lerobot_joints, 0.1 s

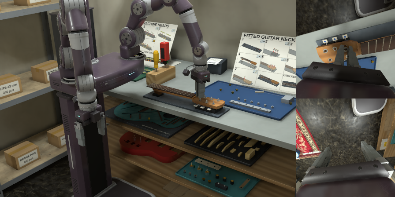R joints 32 21 27 122 0 11 -32, 300 -338 86, 0 0 -100, 0 100 0, 94. L joints 12 25 32 100 1 23 52, 413 259 82, 0 0 -100, -90 43 0, 14. Torso joints 738. Base. Camera 1298 -1159 767, -60 70 -39, 77 63 -5
{"right_j1.pos": 31.9, "right_j2.pos": 21.3, "right_j3.pos": 26.6, "right_j4.pos": 121.6, "right_j5.pos": 0.2, "right_j6.pos": 10.5, "right_j7.pos": -32.1, "right_grip.pos": 100, "left_j1.pos": 11.5, "left_j2.pos": 25.5, "left_j3.pos": 31.7, "left_j4.pos": 99.8, "left_j5.pos": 0.8, "left_j6.pos": 22.9, "left_j7.pos": 52.5, "left_grip.pos": 15, "t1.pos": 738.3, "forward.pos": 0.0, "left.pos": 0.0, "turn_left.pos": 0.0}

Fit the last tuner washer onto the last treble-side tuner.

{"right_j1.pos": 31.9, "right_j2.pos": 21.3, "right_j3.pos": 26.6, "right_j4.pos": 121.6, "right_j5.pos": 0.2, "right_j6.pos": 10.5, "right_j7.pos": -32.1, "right_grip.pos": 100, "left_j1.pos": 11.7, "left_j2.pos": 26.9, "left_j3.pos": 32.1, "left_j4.pos": 98.9, "left_j5.pos": 1.3, "left_j6.pos": 22.0, "left_j7.pos": 51.8, "left_grip.pos": 10, "t1.pos": 738.2, "forward.pos": -0.1, "left.pos": 0.0, "turn_left.pos": 0.0}
